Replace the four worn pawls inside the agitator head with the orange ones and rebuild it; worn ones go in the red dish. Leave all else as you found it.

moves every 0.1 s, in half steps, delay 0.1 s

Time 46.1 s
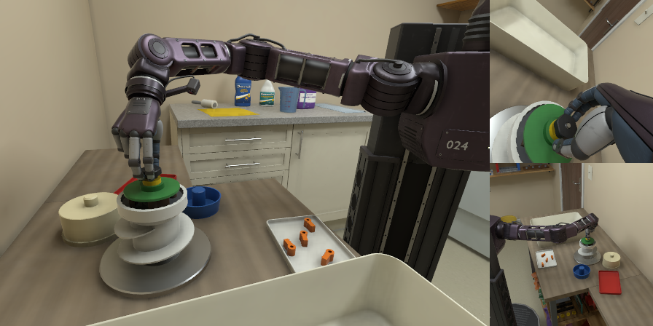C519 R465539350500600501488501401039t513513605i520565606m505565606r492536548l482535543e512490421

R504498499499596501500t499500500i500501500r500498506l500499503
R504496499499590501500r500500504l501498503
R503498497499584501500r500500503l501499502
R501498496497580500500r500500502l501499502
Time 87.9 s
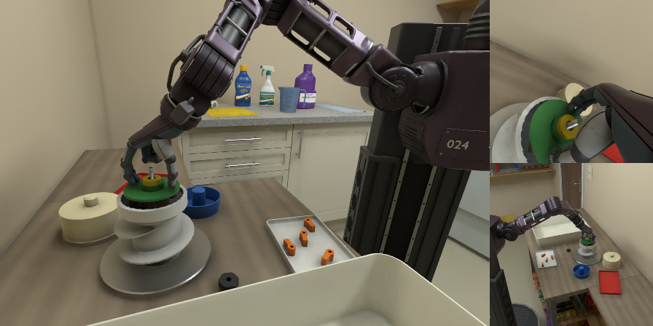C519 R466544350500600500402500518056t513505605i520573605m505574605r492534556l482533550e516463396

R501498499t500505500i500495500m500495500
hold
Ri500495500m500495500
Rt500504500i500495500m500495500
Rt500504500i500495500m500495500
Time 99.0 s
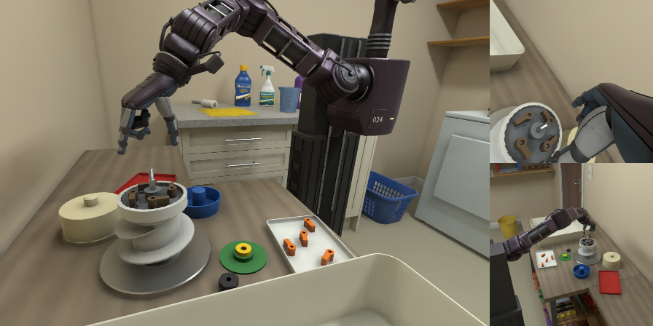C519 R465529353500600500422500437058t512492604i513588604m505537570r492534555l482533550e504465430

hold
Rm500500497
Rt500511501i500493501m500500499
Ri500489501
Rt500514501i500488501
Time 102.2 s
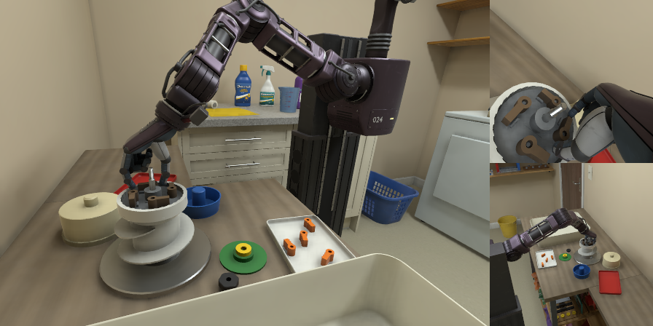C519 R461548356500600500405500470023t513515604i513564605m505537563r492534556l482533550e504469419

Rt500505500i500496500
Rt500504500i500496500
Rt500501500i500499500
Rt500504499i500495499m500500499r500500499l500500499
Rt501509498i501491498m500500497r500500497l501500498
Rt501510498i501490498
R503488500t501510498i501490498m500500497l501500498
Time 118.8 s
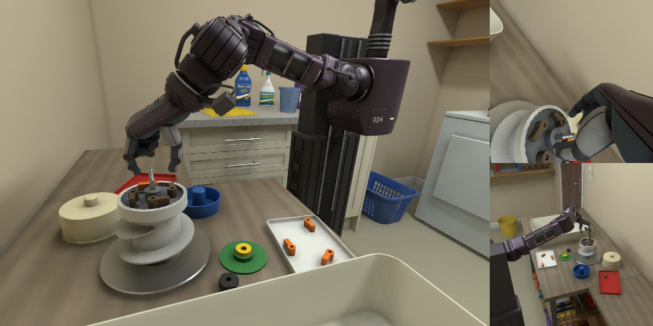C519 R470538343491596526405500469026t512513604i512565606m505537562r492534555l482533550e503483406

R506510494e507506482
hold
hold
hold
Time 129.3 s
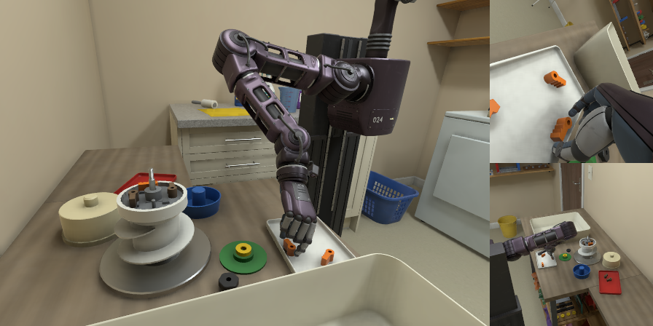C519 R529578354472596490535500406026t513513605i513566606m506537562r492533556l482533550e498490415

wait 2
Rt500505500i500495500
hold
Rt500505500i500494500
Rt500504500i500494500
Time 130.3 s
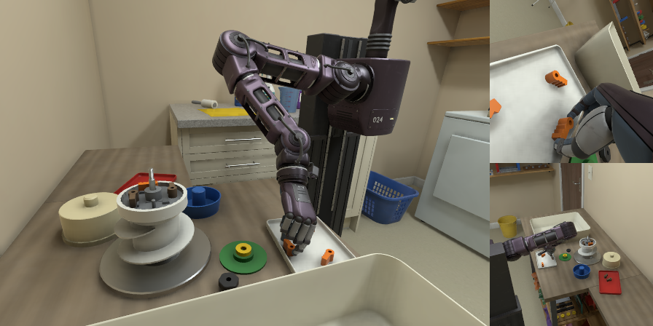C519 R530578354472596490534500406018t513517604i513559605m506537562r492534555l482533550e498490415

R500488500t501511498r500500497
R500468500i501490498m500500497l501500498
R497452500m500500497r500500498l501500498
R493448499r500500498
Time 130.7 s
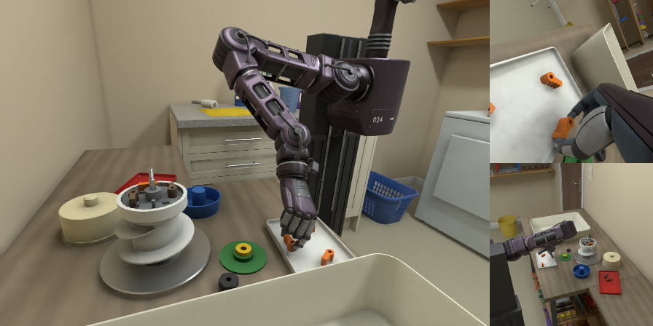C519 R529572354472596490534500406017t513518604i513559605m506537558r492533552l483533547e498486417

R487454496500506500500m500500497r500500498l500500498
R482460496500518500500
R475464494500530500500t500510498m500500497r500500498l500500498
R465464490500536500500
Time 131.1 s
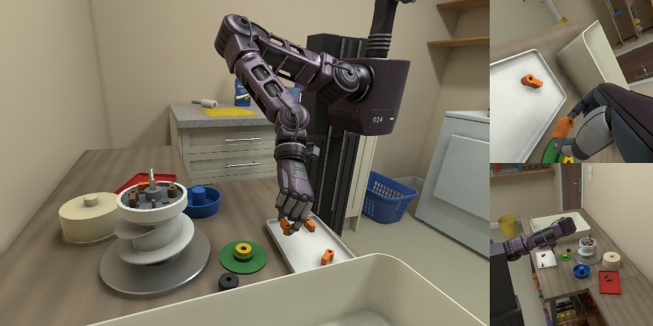C519 R525565354472596493524500403017t513518604i513559605m506537555r492533551l482533546e499480421

R456464487500540500500
R452464489500540500500m500501498r500501498l500501499
R450464490499542501500
R452466489499542501500
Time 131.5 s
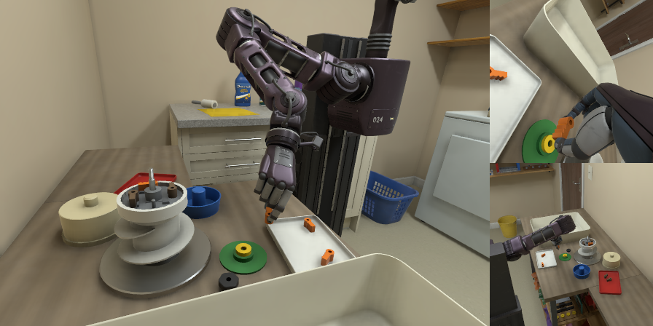C519 R515557351471596501495500400018t512518604i513559605m506537553r492534548l482534544e500476422

R452466489500540500500
R450464487501540501500r499501499l500501499
R450464487501540501500
R450466487500542500500
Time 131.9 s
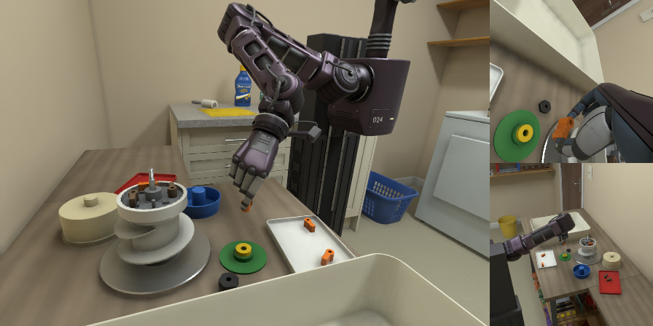C519 R505550349473596510467500406018t512518604i513559605m506538552r491535548l482535543e501474422

R450466487499542501500
R450464487500542503500
R452466489501540501500r500501499e506498483
R449466489500540500500
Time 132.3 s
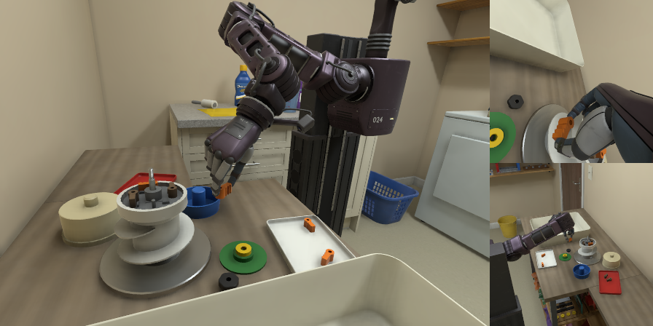C519 R494543347477596518441500419018t512518604i513559605m506538552r491535547l482535543e502474419

R449470489500540500500e508498477
R448472490500540500500e516488467
R449476489500540503500e523482460
R452476489500542503500e528480455
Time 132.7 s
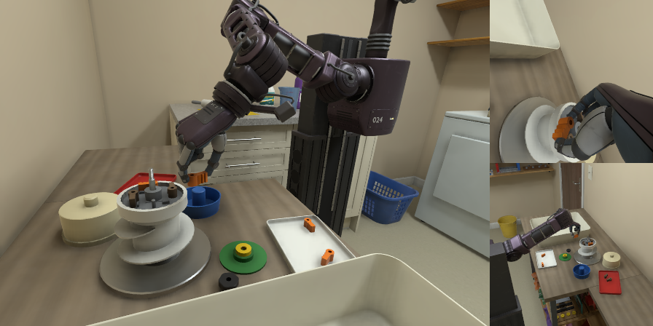C519 R483538345483596524421501439018t512518604i513559605m506538552r491536547l482535543e505472413

R452480489499542501500e530486450
R450482490499540501500e530492448
R456486490500536500500e528498452
R465490493500530500500e524504456
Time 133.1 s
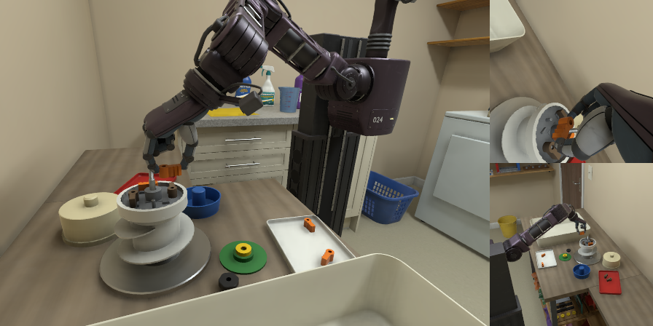C519 R474534342490596527407501464018t512518604i513559605m506538552r491536547l482535543e511469403

R476492496499520501500e516506467
Re507504484
hold
hold
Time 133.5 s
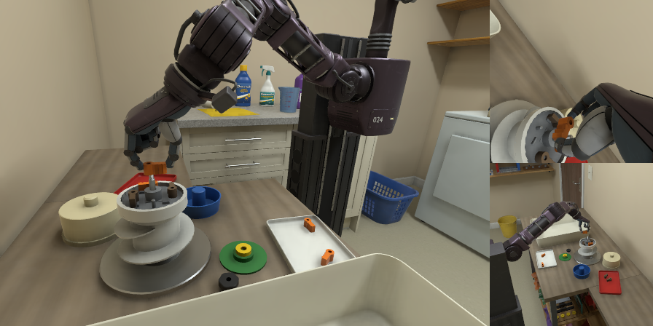C519 R471534342492596528404500473018t512518604i513559605m506538552r491536547l482535543e513470400

hold
R503520500501498501500
R504540501
R503550503501498501500
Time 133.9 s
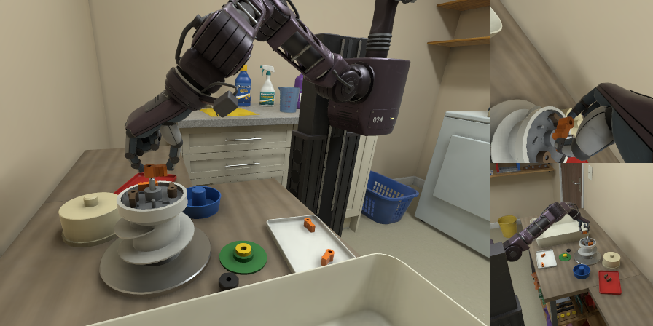C519 R471539342491595528404500472018t512518604i513559605m506538552r491536547l482535543e513471399

R503542503
R503532503499498501500
R504526501
R504520501
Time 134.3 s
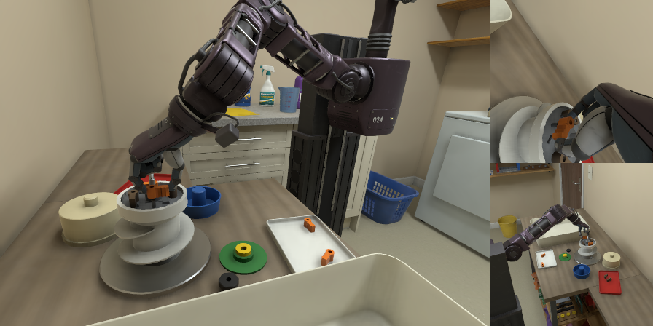C519 R471545342491596528404499471018t512518604i513559605m506538552r491536547l482535543e512474398

R501516501
R501514501
R501514501
hold
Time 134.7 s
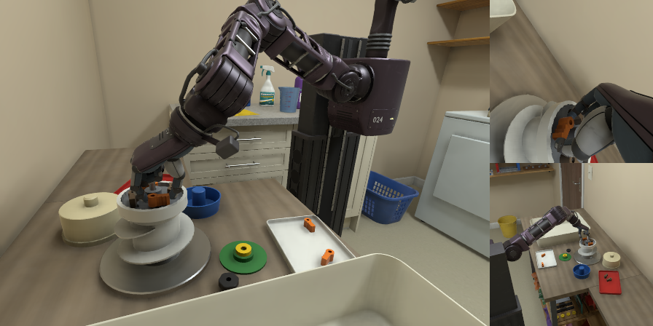C519 R471548342491596528404499471018t512518604i513559605m506538552r491536547l482535543e511476397

hold
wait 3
R503498503
hold
hold
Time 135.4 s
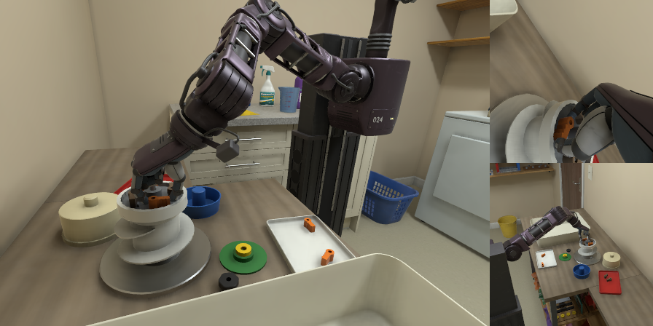C519 R471549342491596528404499471018t512518604i513559605m506538552r491536547l482535543e511476397

hold
Rt501505499i501495499
R501496501t500499500i500499500
Rt500498500i500502500
Rt500497500i500504500
hold
Ri500503500
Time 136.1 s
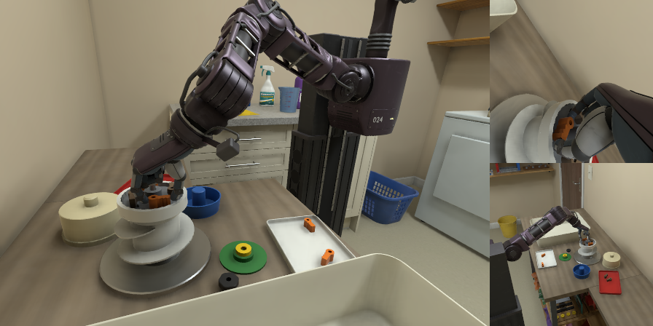C519 R471548342491596528404499471022t512516604i513562605m506538552r491536547l482535543e511476398

Rm500499504r500498502l500499503
Rm500498506r500499505
R501486501m500499506r500499504l500498505
R501466501m500500505
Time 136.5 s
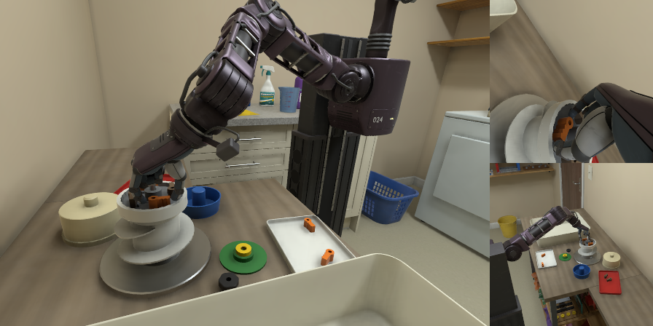C519 R471548342491596528404499471023t512515604i513564605m506536558r491534551l482534546e511476398

R492444503494498497500m499501504r500501503l500500502
R479434507483498494500l501500501e494468537
R465436510475496492500m500500502r500501503l501500501
R458450511470496490500r500500502l501500501
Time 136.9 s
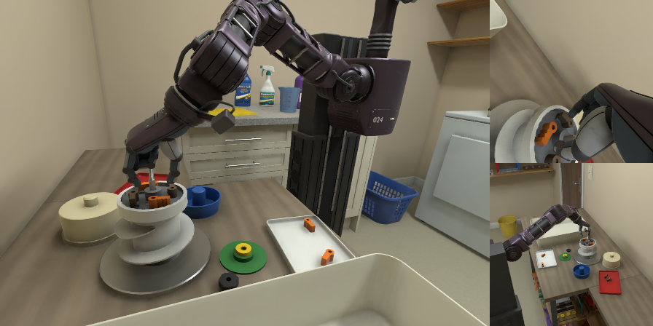C519 R468537342493598521405499470023t512514604i513564605m505537561r492535553l482533548e510470405

R459468510472496489500l500500501
R466486509475496492500r500499501l500500501
R479496504483496494500
hold
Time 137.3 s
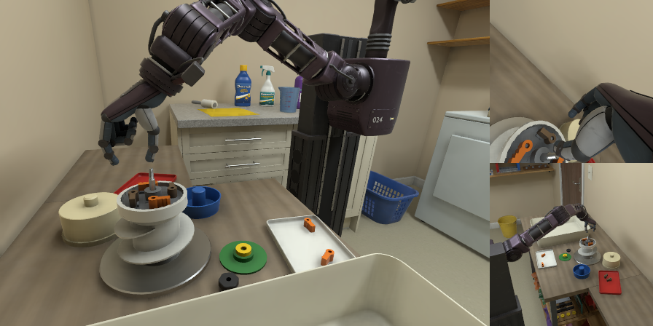C519 R460532344500600502406500467023t512514604i513564605m506536562r492535555l482533550e506470413

hold
hold
hold
Rt500504500i500495500
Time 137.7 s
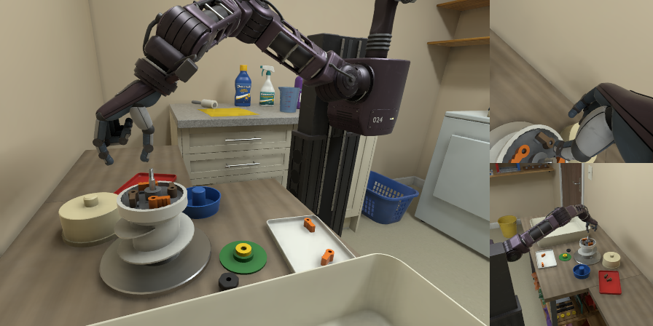C519 R459532343500600500406500466023t512514604i513564605m506536562r492534555l482533550e506470413

hold
Rt500504500i500495500
Rt500503500i500495500
Rt500503500i500495500
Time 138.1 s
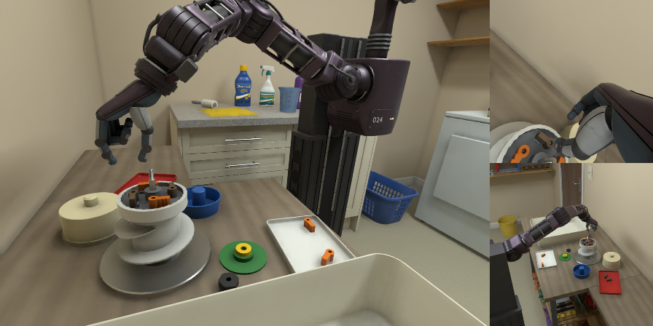C519 R459532343500600500406500466016t512518604i513559605m506536562r492534555l482533550e506470413

Rt500503500
Rt500503500
Rt500499500
Rt501504500i501494499
Rt500502500i500499500
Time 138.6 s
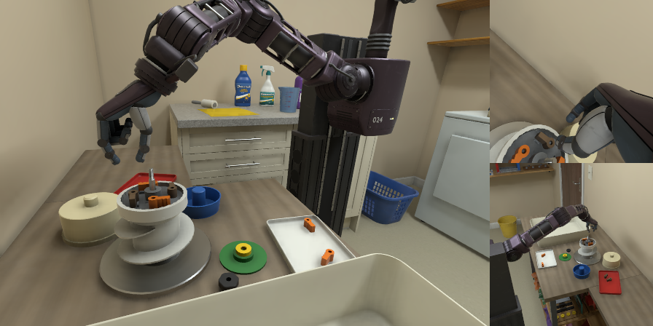C519 R459532343500600500406500466012t513521604i513555605m506536562r492534555l482533550e506470413

R501504501t500504499i500496499
R501524501500502500500t499501500i499503500
R503548500
R503564500t500499501
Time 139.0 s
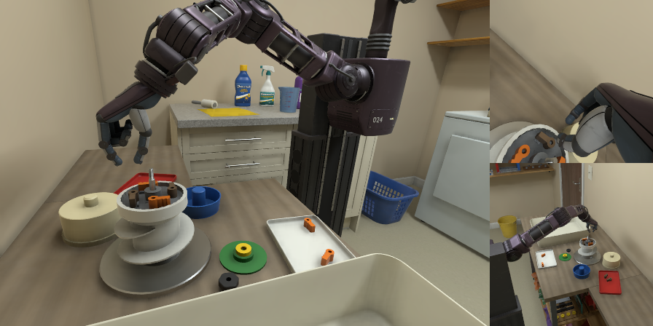C519 R459535344500600500406500467008t512524604i513553605m506536562r492534555l482533550e505472412

R503562500
R504550501
R503534503
R503518503
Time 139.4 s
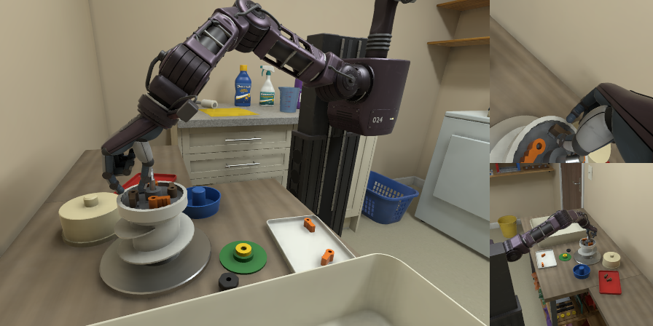C519 R459547344500600500406500467009t513523605i513555605m506536562r492534555l482533550e504476410

hold
hold
R503498500
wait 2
Rt499506500i500496501
Rt500506500
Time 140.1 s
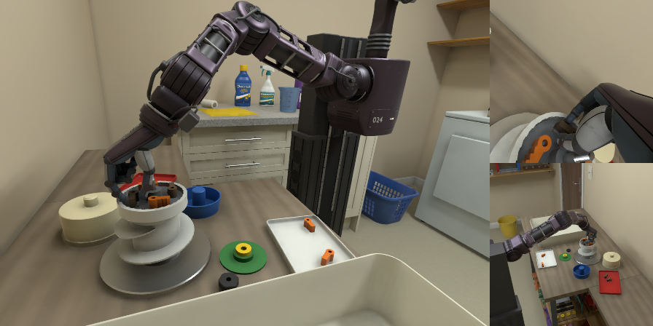C519 R459548344500600500406500467009t513524605i513555605m506536562r492534555l482533550e504477410

Rt500506500i501495500
Rt500505500i501493500
Rt500505500i501493500
Ri501495500
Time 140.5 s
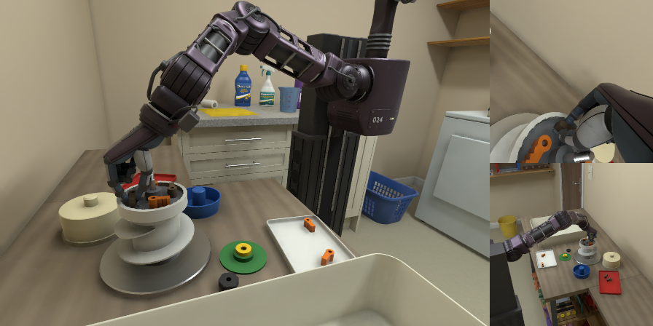C519 R459548344500600500406500467001t513530605i513550606m506536562r492534555l482533550e504477410

Rt501505498i501495497
Rt501510496i501491495m500500498r500500498l500500498
Rt501512495i501489495m500500497l501500498
Ri502489496r500500498
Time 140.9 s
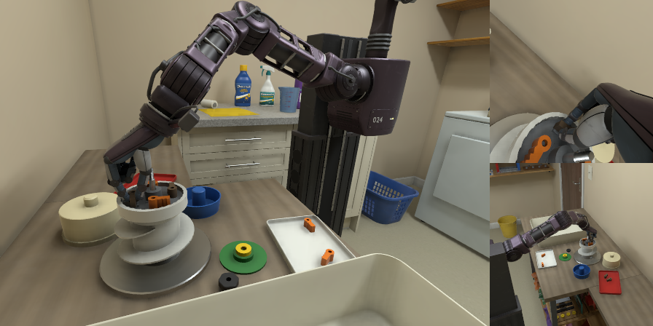C519 R459548344500600500406500467000t513531605i513548605m506537561r492534554l482533549e504477410

R501490501m500500497r500500498l501501498
R501476501m500500497r500500498
R503454500r500500498l500500498
R503436500e510472507
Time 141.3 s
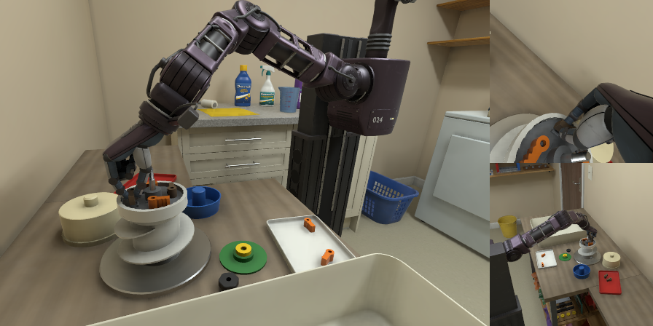C519 R459545344500600500406500467000t513532604i514548605m506537557r492534552l483534547e504475411

R503422500m500500497r500500498l500500498
R503414500
R501428510
R496460527t502510497i501488496m500501498r500501498l500501498
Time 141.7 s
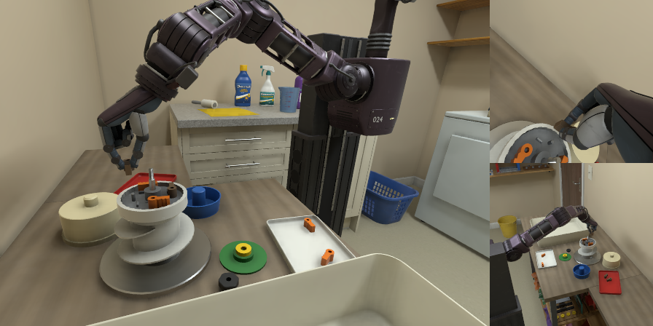C519 R459530344500600500406500467000t512532604i514548606m506537555r492534550l482534545e506468414

R490500550
R485528572
R483546588500498500500
R482550595t502511496i502489496r500501499l500501499
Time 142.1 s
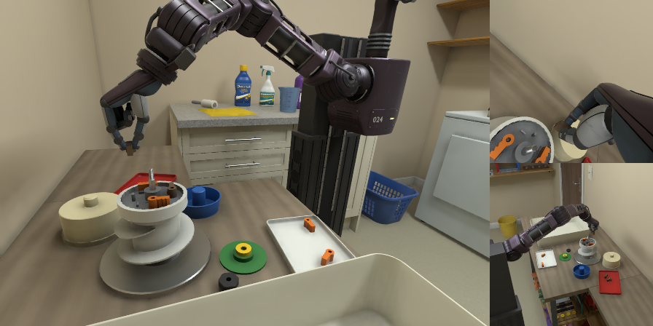C519 R456532357500600500406500467000t513531604i513548606m506538553r492535548l482534543e505465424

R480550596500498500500
R480550596501498501500
R480550596501498501500e499496541
R482550595
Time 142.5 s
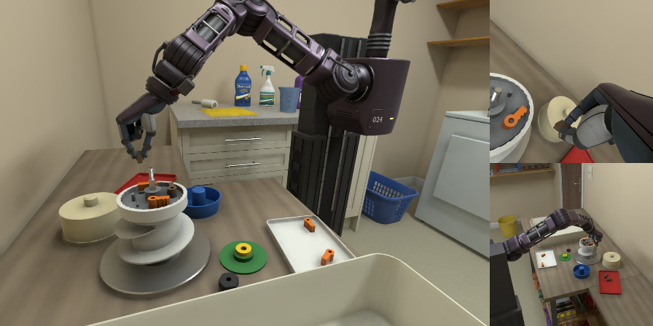C519 R452541374500600500406500465000t513531604i514548606m506538553r492536547l482535542e505464435

R482550598500498500500
R482548595
R480550596500498500500
R480548596
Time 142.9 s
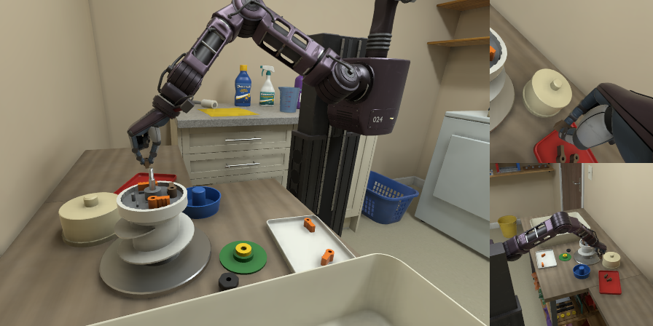C519 R448552394500600499407500464000t513531604i514548606m506538553r492536547l482535542e503466444

R480550596503498500500
R482550595
R482552589501498501500
R486556576
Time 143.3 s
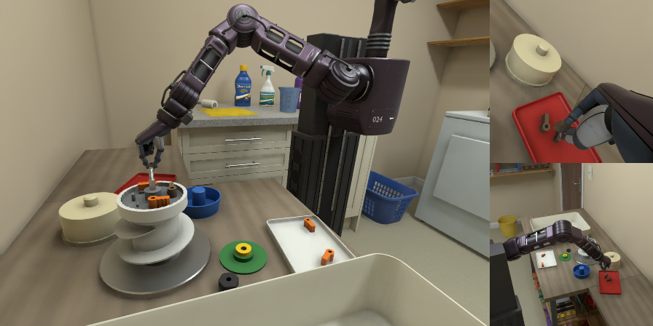C519 R443562414500600500407500463000t513531604i514548606m506538553r492536547l482535542e502473456

R490558552
R497558523
R501548504
R503534497
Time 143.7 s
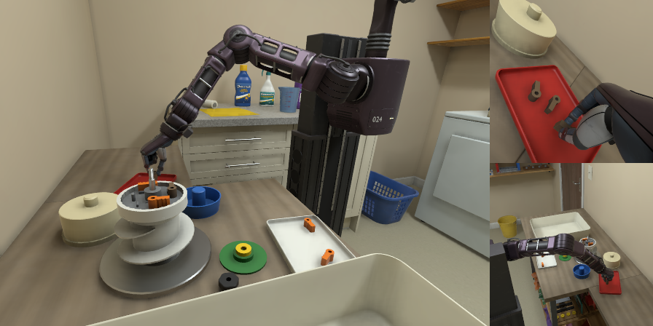C519 R441575423500600500408500462000t513531604i514548606m506538553r492536547l482535542e499484463

R504518499
R503506500
hold
R501498499500498500500
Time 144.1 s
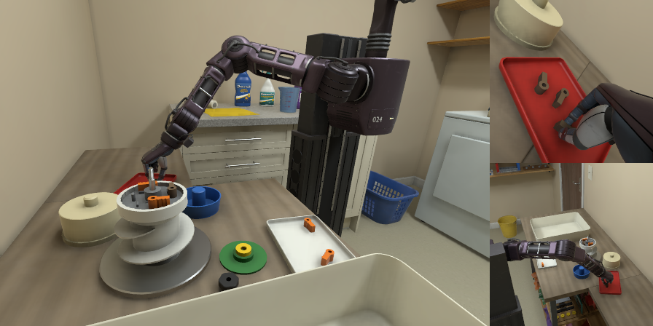C519 R441578423500600500407500462000t513531604i514548606m506538553r492536547l482535542e499487464

hold
hold
Rt501508498i501492497
Rt500503499i500497499
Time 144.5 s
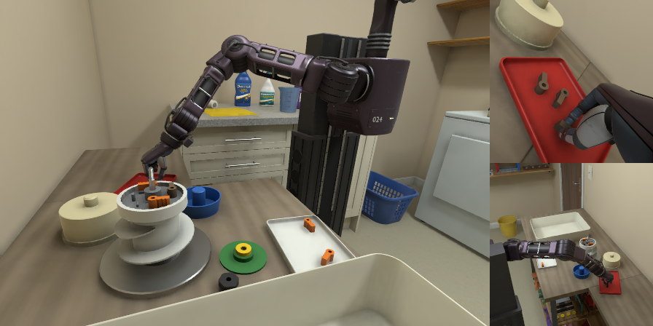C519 R441578423500600500408500461000t513531604i514548606m506538553r492536547l482535542e499487464

R503496500t500499500i500501500
Rt500497500i500503500
Rt500495500i500505500
Rt500483499i499517499m500498503r500500501l500499503
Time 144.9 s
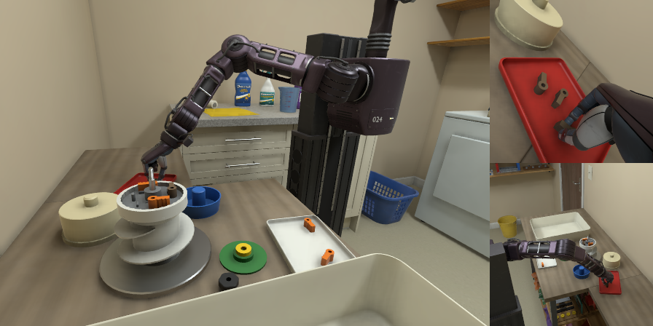C519 R441578423500600500408500461002t513529605i513550606m506538553r492536547l482535542e499487464

Rt500484500m500498504r500498505l500499502
Rm500499506r500499504l501498505
Rt500495500i500504500m500500505l500499502
Rm500501505r500498503l501498503
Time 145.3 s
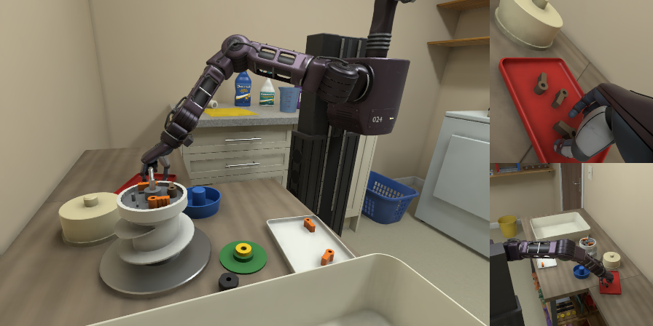C519 R441578423500600500408500461025t513513604i512566605m506536558r492534551l482534546e499487464

Rr500498503l501499502
Rr500499503l501499502
R504496499
R506474497l500500501
